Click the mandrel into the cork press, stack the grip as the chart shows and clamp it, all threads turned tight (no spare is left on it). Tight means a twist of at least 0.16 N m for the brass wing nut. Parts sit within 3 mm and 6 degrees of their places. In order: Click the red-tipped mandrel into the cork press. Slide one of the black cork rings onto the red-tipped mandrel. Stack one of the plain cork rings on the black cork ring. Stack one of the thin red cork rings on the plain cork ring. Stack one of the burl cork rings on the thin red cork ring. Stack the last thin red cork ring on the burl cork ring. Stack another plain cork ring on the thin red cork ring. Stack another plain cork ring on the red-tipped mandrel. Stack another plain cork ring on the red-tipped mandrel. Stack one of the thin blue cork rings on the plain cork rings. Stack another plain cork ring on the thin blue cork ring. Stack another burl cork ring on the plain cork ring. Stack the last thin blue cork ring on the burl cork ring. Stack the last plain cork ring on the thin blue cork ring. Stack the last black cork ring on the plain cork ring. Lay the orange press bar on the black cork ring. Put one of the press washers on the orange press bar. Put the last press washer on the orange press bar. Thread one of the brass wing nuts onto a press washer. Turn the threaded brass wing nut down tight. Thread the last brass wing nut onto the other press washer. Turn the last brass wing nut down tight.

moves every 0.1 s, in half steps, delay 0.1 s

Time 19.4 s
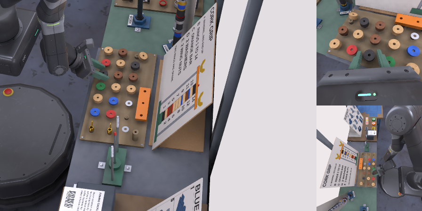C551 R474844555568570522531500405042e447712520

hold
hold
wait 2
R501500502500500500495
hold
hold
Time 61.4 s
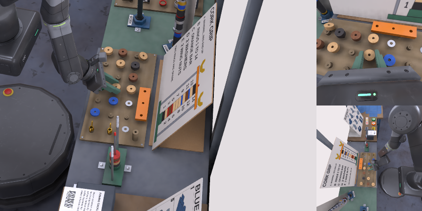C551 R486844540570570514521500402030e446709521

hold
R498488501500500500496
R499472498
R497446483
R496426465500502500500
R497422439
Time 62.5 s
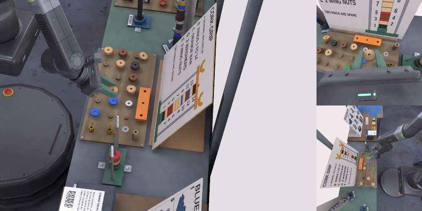C551 R484818514570570514519500402030e426688530

R496442403500502500500
R497444404
R497444404
R497444404498502501500
R504450400
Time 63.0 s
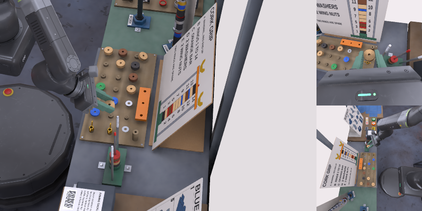C551 R483803488570571513519500402030e417685529

R515460403499502498500
R526480415
R530496433
R523500463500502500500
hold
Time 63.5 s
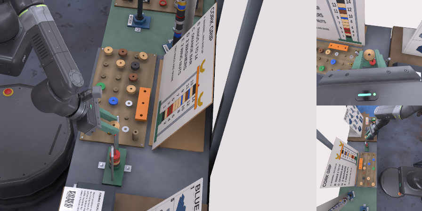C551 R489797465570571513518500402030e418690521

hold
R498498504
R498500501
R498508501
R497516502
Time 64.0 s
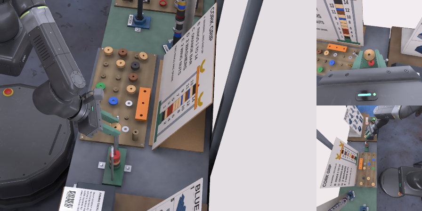C551 R489797464570571512517500401030e419691520

R497522502
R497522502
R499532503
R499546503
R499564503
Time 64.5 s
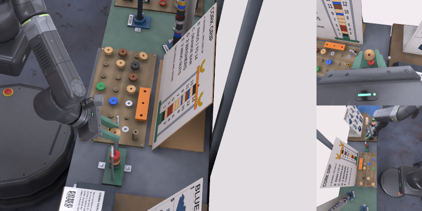C551 R489805465570571512517500401030e420694517

R498578501
R498582501
R498576501497500499500
R499558503
R499540503500500500512
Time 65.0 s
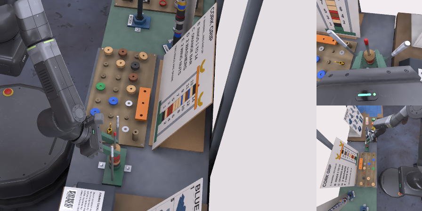C551 R489825464570570512517499402030e426705508

R497518502
R497504502
hold
hold
hold
R483496499
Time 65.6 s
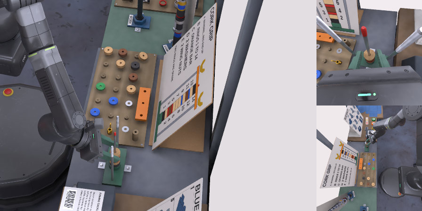C551 R489829464570570512517500402042e427709505

R462494499
R442492516500498500500
R435492539498494501500
R452498572498490501500
R476502598500488500500
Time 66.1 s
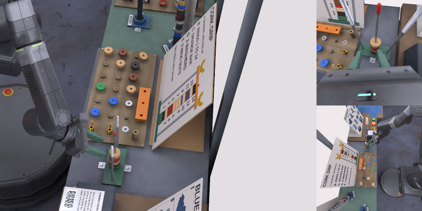C551 R477828469569571513520499402042e421705505

R493508611501488502500
R499510612501490502500
R499510612500490500500
R499508612500490500500
R499508612500490500500
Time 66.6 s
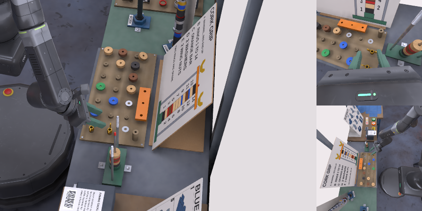C551 R476830499567571520529499404042e424699513

R499508612500488500500
R498508610500488500500
R499508612501490502500
R499510612503490501500
R499510612502488499500
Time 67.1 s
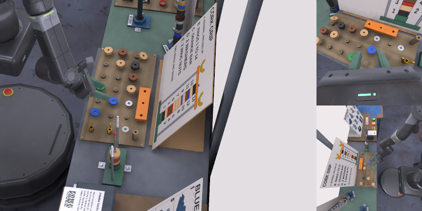C551 R476833528565572526538499408042e431697521

R499510612502488499500
R499508612500490500500
R499508612500490500500
R499508612501490497500
R498510610501490497500
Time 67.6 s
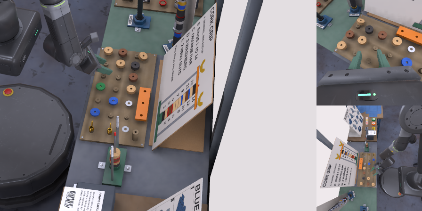C551 R476836558562572532547499412042e442699531

R499510608502490499500
R500506598502490499500
R498506580502492499500
R499502545
R500500516502498499500
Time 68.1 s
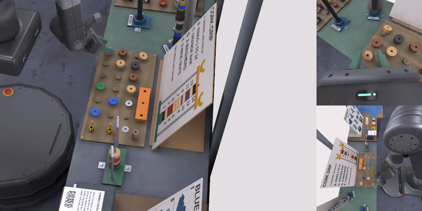C551 R476838583559571537554500416042e456704544

hold
hold
hold
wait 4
R497512499
R500524500501500497500
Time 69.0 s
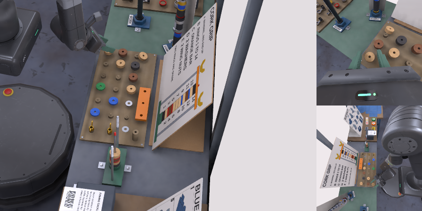C551 R476838583559571538554500416042e457705545

R500524500
R498518501
R498512501
R498506501
R498502501
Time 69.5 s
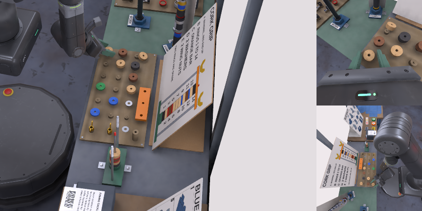C551 R476844583560570538554500416042e462712541

hold
hold
R498500501500500500485
hold
hold
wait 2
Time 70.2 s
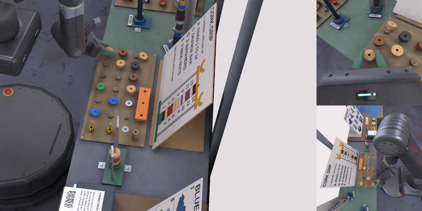C551 R476844583560570538554500416031e462713541

hold
R498498501500500500495
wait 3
R497488499
R498472497
R501448478498504501500
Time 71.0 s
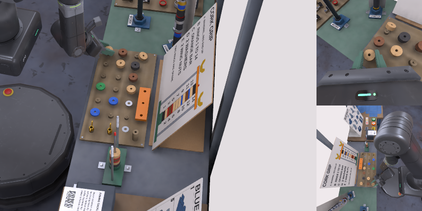C551 R476842583560570538554500416031e461712542

R504432456498506501500
R507434429500508500500
R510446406500510500500
R512456395498512501500
R511458393498512501500
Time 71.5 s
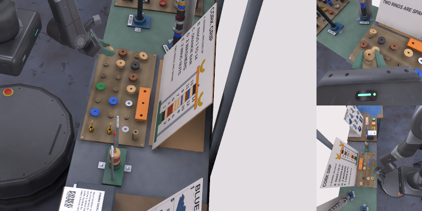C551 R478827566562570534548500412031e442693542

R511460393498510501500
R513460392498510501500
R513460392498510501500
R513460392500512500500
R511460393500512500500
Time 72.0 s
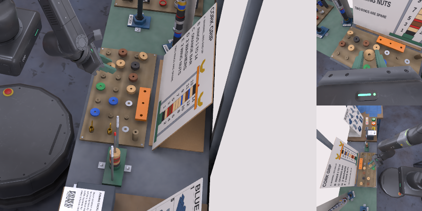C551 R481816537565571528540500408031e427684540

R511462393498510501500
R511460393498510501500
R513460392500510500500
R511460393500510500500
R512460395499512498500
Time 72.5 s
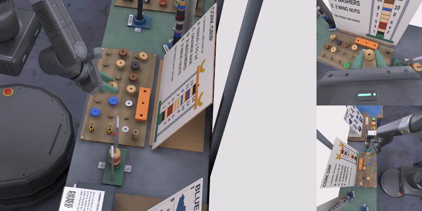C551 R484806508567571522531500405031e419682536

R512460395499512498500
R512462395500510500500
R510470392500510500500
R511480393499510498500
R510492403499510498500
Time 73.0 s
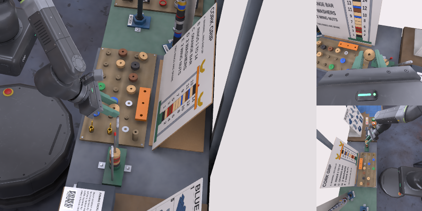C551 R488797478569571516522501402031e417685528

R509502420499508498500
R504504456
hold
hold
hold
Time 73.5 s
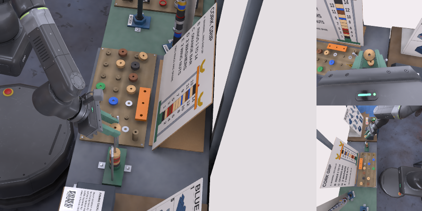C551 R489797464570570513518500402031e419691520

hold
hold
hold
R499496503
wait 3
R498508504498502501500
R498518504
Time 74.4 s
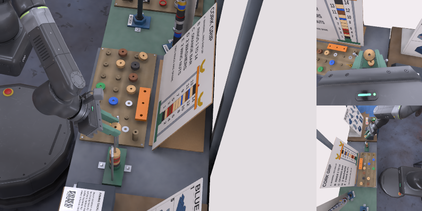C551 R489797464570570513518500402031e419691520

R498522501500502500500
R498524501
R498540501
R499560503
R499582503
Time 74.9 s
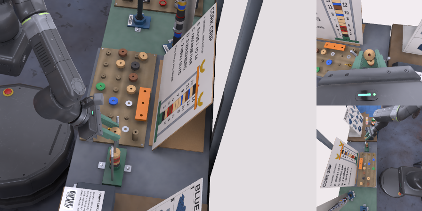C551 R489804465570571511516500401031e421694517

R499594503
R498580501
R498554501500500500511
R498524504
R498506504
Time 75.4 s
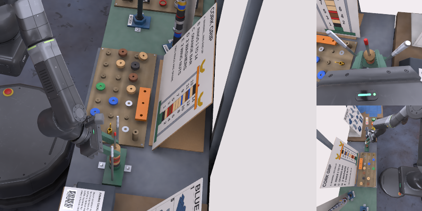C551 R489825464570571512517500401031e426706507

hold
hold
hold
R483496499
R464494498
R448490514
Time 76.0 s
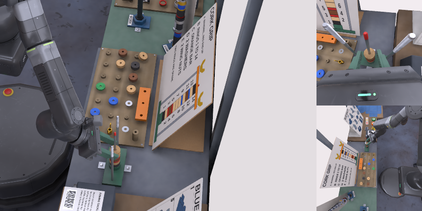C551 R487826464570571512517500401042e426706507

R449488539497498499500
R474492571
R505498592500498500500
R523500602
R528502602500496500500
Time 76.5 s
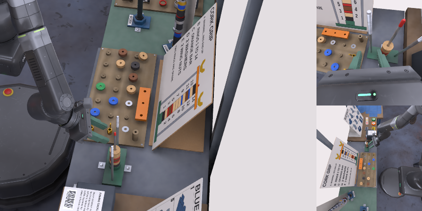C551 R481824480570571512518499402042e422699512

R529506601
R529510601503496501500
R529516601
R528520599500498500500
R526526599
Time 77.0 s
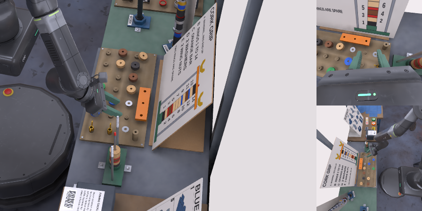C551 R489827507569571514520500402042e430696522

R525528597502496499500
R526530596502496499500
R527530593
R524528584499498498500
R517522569
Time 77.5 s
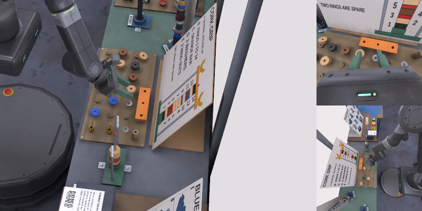C551 R497835532569571515522500402042e442700529

R509510539500498500500
R501502513
hold
hold
hold
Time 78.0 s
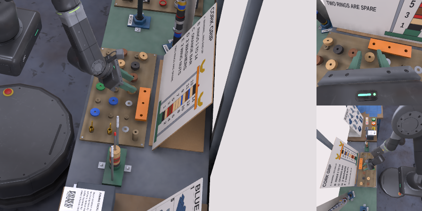C551 R499838539569571516523500403042e447702532

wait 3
R498512501502500499500
R498524501
R500526500
R498518501499500498500
R498510501
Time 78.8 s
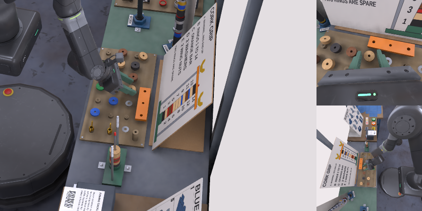C551 R499842538569571517523500403042e449706529

R498506501
hold
R499500503
R499498503500500500485
hold
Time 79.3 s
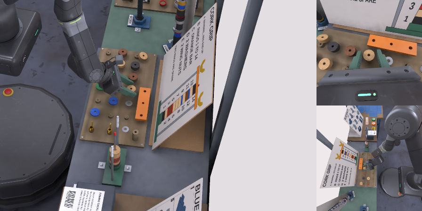C551 R499844539569570516523500403042e450708528

R498498501
hold
hold
R498500501500500500496
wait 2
R498488501
R499472498
R499444482
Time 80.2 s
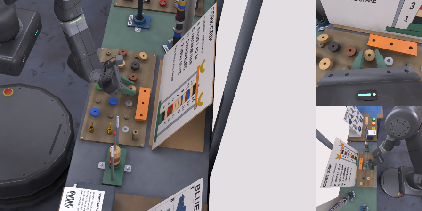C551 R499843539569570517523500403031e450708528

R498426464
R497424439500502500500
R498432418
R498438406498504501500
R499440403
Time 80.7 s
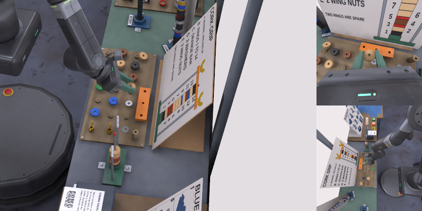C551 R499826526570570516522500403031e438694533

R499442403
R499442403500502500500
R497442404500504500500
R497442404
R497442404
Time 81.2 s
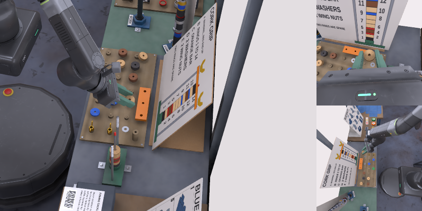C551 R498811499570570515520501402031e428689531

R494444404498502501500
R487450403
R476460405499504498500
R461478418
R456494440
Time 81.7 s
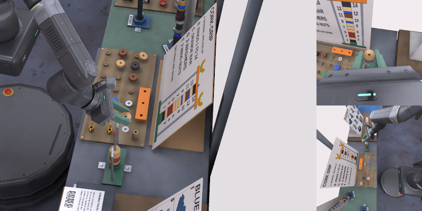C551 R495797473570571513518500402031e422690524

R470502469
hold
hold
R499498503
hold
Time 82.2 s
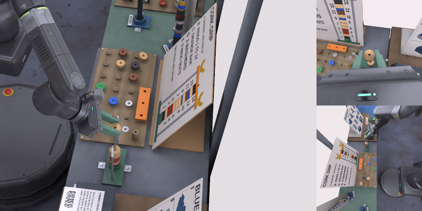C551 R490797464570570512517500402031e419691520

R498506504
R499516505499502503500
R499520503
R499522503500500500500
R498536501
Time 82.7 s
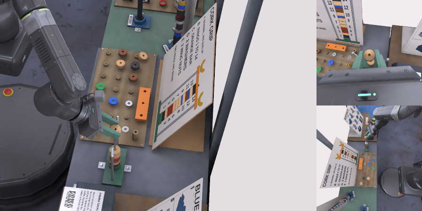C551 R490800465569571512517500401031e420692519

R498554501
R501572502
R499580503
R498568501
R499546503500500500511
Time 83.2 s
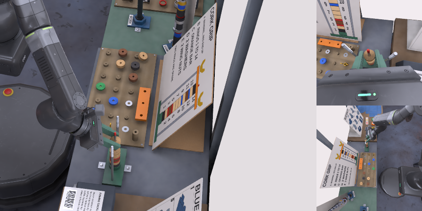C551 R489816464570571512517500401031e424700511

R499522503
hold
hold
hold
hold
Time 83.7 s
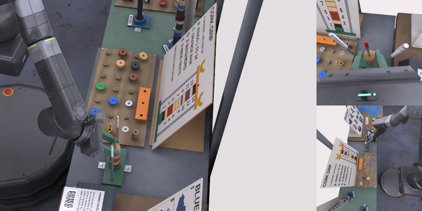C551 R490822464570571512517500401042e426704508

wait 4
R498498504
hold
hold
hold
R481496500
R461494497
R442494508
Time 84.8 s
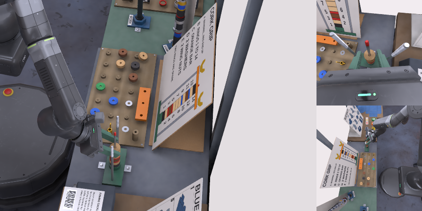C551 R488822465569571512517500401042e425704508

R434500525
R446512555
R463524580
R479530591
R486530594
